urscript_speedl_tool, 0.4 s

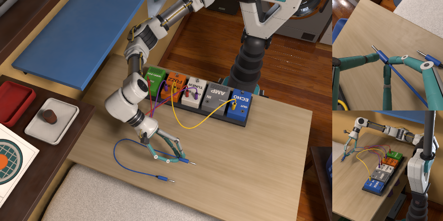R 19 954 406, 63 70 -34, -70 70 14, 16, tips 0 -25 200, 8 5 201, -9 4 201. Base. Camera 1842, -2 84 53, 100 2 0

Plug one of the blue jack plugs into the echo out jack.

speedl(in_tool([-0.029, -0.160, -0.038, -0.13, 0.11, -0.33]), a=5)
rq_move(254)
set_thumb([0.000, 0.000, 0.000])
set_index([0.000, 0.000, 0.000])
set_middle([0.000, 0.000, 0.000])
set_base([0.000, 0.000, 0.000])
